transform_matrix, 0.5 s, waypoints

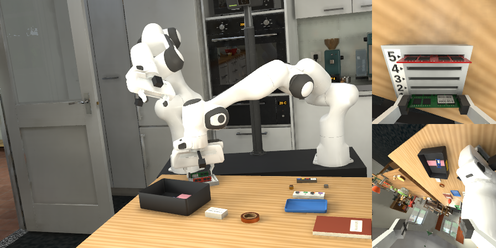R 607 -339 1189, 64 32 -70, -69 63 -35, 80. L 585 -206 892, 0 -1 -100, 31 -95 0, 69. Camera 2252 79 1440, -96 -18 -20, -16 98 -10
right matrix: -0.330 -0.694 0.640 0.607 -0.711 0.628 0.315 -0.339 -0.621 -0.351 -0.701 1.189; gripper: 0.080
left matrix: 0.951 0.309 -0.002 0.585 0.309 -0.951 -0.005 -0.206 -0.003 0.004 -1.000 0.892; gripper: 0.069

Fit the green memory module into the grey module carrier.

right matrix: -0.324 -0.699 0.637 0.607 -0.710 0.625 0.324 -0.339 -0.625 -0.347 -0.699 1.190
left matrix: 0.946 0.323 -0.003 0.584 0.323 -0.946 -0.001 -0.206 -0.003 0.000 -1.000 0.891; gripper: 0.080
